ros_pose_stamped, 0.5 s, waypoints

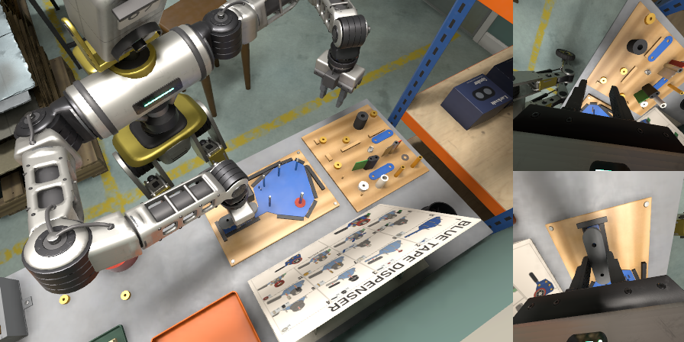R 356 -3 924, -1 0 -100, -98 19 1, 29. L 289 390 1005, 0 0 -100, 99 17 0, 42. Base. Camera 598 -114 1659, -37 27 -89, 65 76 -3
right_pose: {position: {x: 0.3558, y: -0.0028, z: 0.9237}, orientation: {x: 0.635, y: -0.773, z: -0.002, w: 0.002}}
right_gripper: {position: 0.0290}
left_pose: {position: {x: 0.2895, y: 0.3901, z: 1.0050}, orientation: {x: 0.644, y: 0.765, z: 0.000, w: 0.000}}
left_gripper: {position: 0.0423}
base: {forward: 0.0000, left: 0.0000, turn_left: 0.000}

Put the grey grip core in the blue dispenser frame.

right_pose: {position: {x: 0.3559, y: -0.0030, z: 0.9156}, orientation: {x: 0.634, y: -0.774, z: 0.000, w: 0.001}}
right_gripper: {position: 0.0230}
left_pose: {position: {x: 0.2894, y: 0.3901, z: 1.0052}, orientation: {x: 0.644, y: 0.765, z: 0.000, w: 0.001}}
